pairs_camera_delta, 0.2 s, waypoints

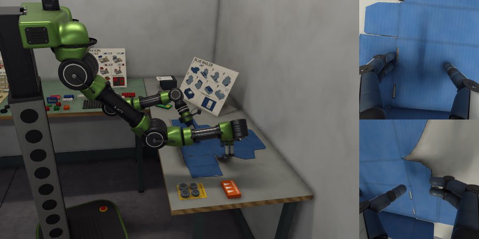R 212 155 1385, -8 74 67, 18 67 -72, 40, tips 0 -32 130, 12 26 130, -12 26 130. L 82 79 1576, 38 76 53, 20 49 -85, 99, tips 0 58 145, 12 -57 147, -12 -60 145. Base. Camera 1613, 4 -89 -46

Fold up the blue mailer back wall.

R: position x=+2 y=+33 z=+10 rotation rx=+0.0 ry=+0.0 rz=+0.1 grip=+4 thumb thumb_x=+0 thumb_y=+0 thumb_z=+0 index index_x=+0 index_y=+4 index_z=+1 middle middle_x=+0 middle_y=+4 middle_z=+0 | L: position x=-3 y=+19 z=+12 rotation rx=+1.1 ry=-0.2 rz=+1.4 grip=-1 thumb thumb_x=+0 thumb_y=+0 thumb_z=+1 index index_x=+0 index_y=+0 index_z=+0 middle middle_x=+0 middle_y=+3 middle_z=+3 | base forward=+0 left=+0 turn_left=+0.0
